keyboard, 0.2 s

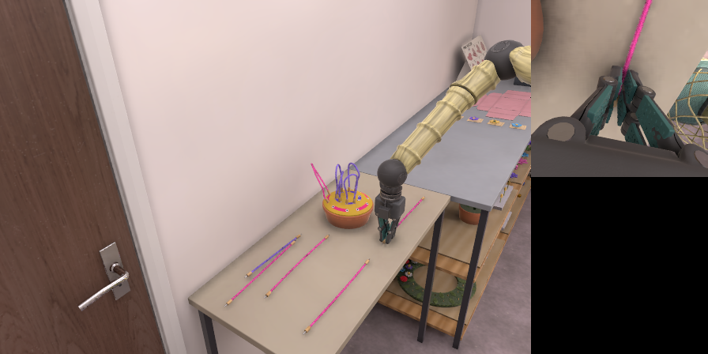R 338 830 1079, 1 100 2, 78 0 -62, 7. Base. Camera 847, -4 48 88, 100 8 0

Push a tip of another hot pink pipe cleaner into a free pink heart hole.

> a1 r13 s1 i2 j3 x7
